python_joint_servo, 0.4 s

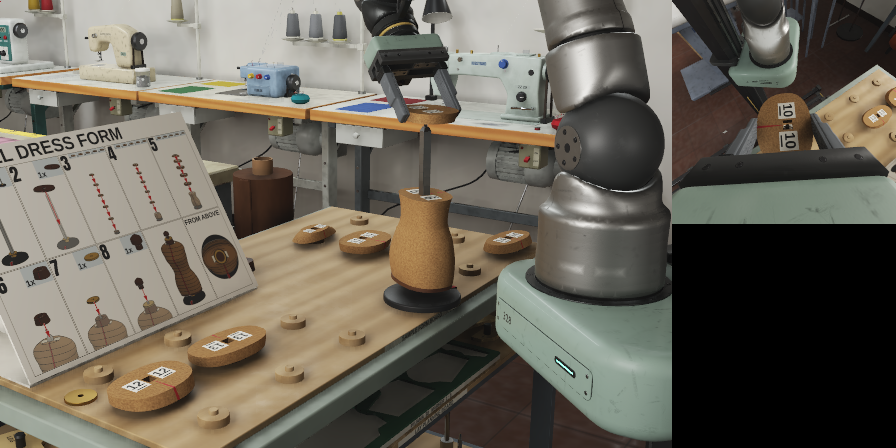R joints 84 23 11 104 1 98 8, 135 -321 295, -12 69 -71, 99 17 -1, 73. Torso joints 570. Base. Camera 580 881 492, -24 -93 -27, -97 25 -1
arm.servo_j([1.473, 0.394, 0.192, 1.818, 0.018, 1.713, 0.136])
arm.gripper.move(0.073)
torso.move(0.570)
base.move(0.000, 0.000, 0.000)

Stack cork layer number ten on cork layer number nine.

arm.servo_j([1.464, 0.437, 0.182, 1.853, 0.012, 1.636, 0.133])
arm.gripper.move(0.065)
